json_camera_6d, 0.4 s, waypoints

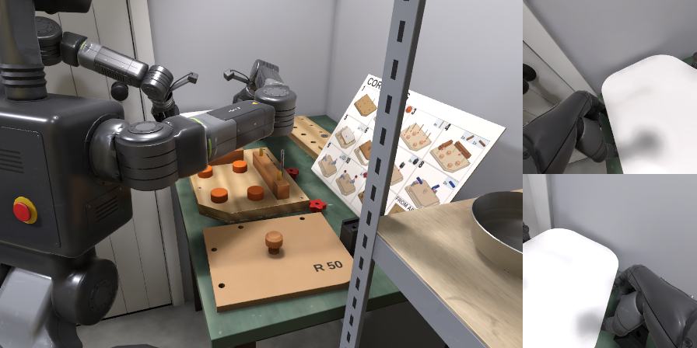R -86 -173 1261, -24 89 38, -33 -44 84, 31, tips 9 15 124, 13 80 125, 6 43 75, -10 40 67, -20 35 60. L -268 -141 1199, 22 81 54, 41 43 -81, 32, tips 9 -15 124, 13 -80 125, 6 -44 74, -10 -40 66, -20 -34 60. Base. Camera 492, 1 -88 -47
{"right": {"position": [-0.086, -0.173, 1.261], "rotation": [-0.914, -0.076, -0.397, -0.326, -0.443, 0.835], "gripper": 0.031, "thumb": [0.009, 0.015, 0.124], "index": [0.013, 0.080, 0.125], "middle": [0.006, 0.043, 0.075], "ring": [-0.010, 0.040, 0.067], "little": [-0.020, 0.035, 0.060]}, "left": {"position": [-0.268, -0.141, 1.199], "rotation": [0.885, -0.401, 0.237, 0.410, 0.428, -0.805], "gripper": 0.032, "thumb": [0.009, -0.015, 0.124], "index": [0.013, -0.080, 0.125], "middle": [0.006, -0.044, 0.074], "ring": [-0.010, -0.040, 0.066], "little": [-0.020, -0.034, 0.060]}, "base": [0.000, 0.000, 0.000]}

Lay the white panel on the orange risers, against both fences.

{"right": {"position": [-0.077, -0.216, 1.221], "rotation": [-0.898, -0.067, -0.435, -0.365, -0.441, 0.820], "gripper": 0.032, "thumb": [0.015, 0.014, 0.124], "index": [0.015, 0.078, 0.125], "middle": [0.006, 0.043, 0.075], "ring": [-0.010, 0.041, 0.066], "little": [-0.019, 0.035, 0.061]}, "left": {"position": [-0.244, -0.183, 1.154], "rotation": [0.871, -0.419, 0.256, 0.436, 0.422, -0.795], "gripper": 0.032, "thumb": [0.015, -0.014, 0.125], "index": [0.015, -0.079, 0.125], "middle": [0.006, -0.044, 0.074], "ring": [-0.010, -0.040, 0.067], "little": [-0.019, -0.034, 0.060]}, "base": [0.000, 0.000, 0.000]}
